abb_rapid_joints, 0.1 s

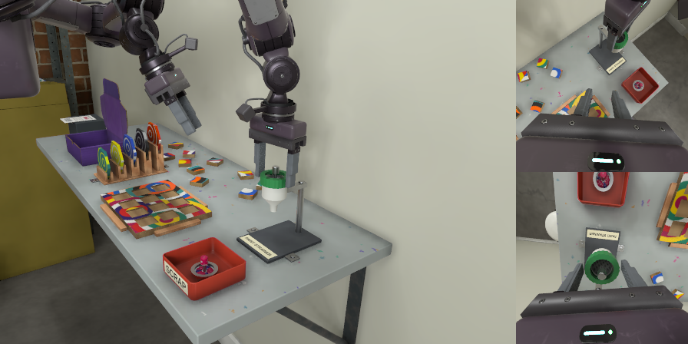R joints -66 146 39 93 -51 18 134, 520 -246 164, 0 1 -100, -23 97 1, 70. L joints 73 15 -77 114 -83 -36 -43, 412 -91 248, 37 -34 -86, -68 -74 0, 36. Torso joints 856. Camera 27 -866 474, 55 76 -36, 82 -58 3
T_ROB_R: MoveAbsJ [-65.8,146.3,38.7,93.3,-51.2,18.1,133.7], vmax, fine, tool0;
T_ROB_R: g_MoveTo 70.2;
T_ROB_L: MoveAbsJ [73.2,15.0,-77.4,113.5,-83.4,-35.7,-42.9], vmax, fine, tool0;
T_ROB_L: g_MoveTo 35.8;
Set_torso [856.1];

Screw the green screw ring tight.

T_ROB_R: MoveAbsJ [-65.5,146.1,38.7,93.7,-51.2,17.9,107.9], vmax, fine, tool0;
T_ROB_L: MoveAbsJ [73.2,14.9,-77.4,113.6,-83.4,-35.7,-42.8], vmax, fine, tool0;
